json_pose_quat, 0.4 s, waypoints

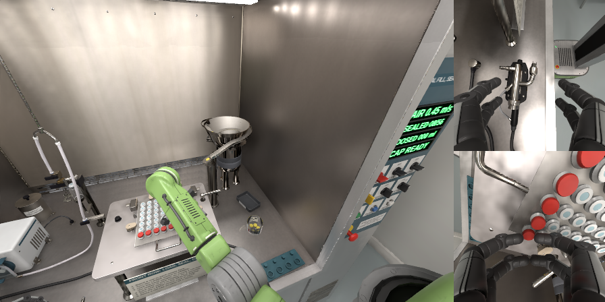R 601 -87 247, 18 -33 -93, 88 48 0, 14, tips 19 -16 130, 18 15 130, -18 8 128, -18 -8 128. L 465 412 155, -1 -50 -87, -100 1 0, 94, tips 19 55 146, 18 -55 147, -18 -55 146, -18 55 146. Base. Head -21 31. Camera 118 -30 829, 80 -31 -52, -36 -93 0
{"right": {"position": [0.601, -0.087, 0.247], "rotation": [0.165, 0.503, 0.843, -0.098], "gripper": 0.014, "thumb": [0.019, -0.016, 0.130], "index": [0.018, 0.015, 0.130], "middle": [-0.018, 0.008, 0.128], "ring": [-0.018, -0.008, 0.128]}, "left": {"position": [0.465, 0.412, 0.155], "rotation": [0.185, 0.681, -0.685, 0.182], "gripper": 0.094, "thumb": [0.019, 0.055, 0.146], "index": [0.018, -0.055, 0.147], "middle": [-0.018, -0.055, 0.146], "ring": [-0.018, 0.055, 0.146]}, "base": [0.000, 0.000, 0.000], "head": [-0.367, 0.540]}

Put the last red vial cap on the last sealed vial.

{"right": {"position": [0.600, -0.087, 0.239], "gripper": 0.000, "thumb": [0.019, -0.012, 0.129], "index": [0.018, 0.010, 0.129], "middle": [-0.018, 0.009, 0.128], "ring": [-0.018, -0.009, 0.128]}, "left": {"middle": [-0.018, -0.056, 0.147]}, "head": [-0.365, 0.541]}
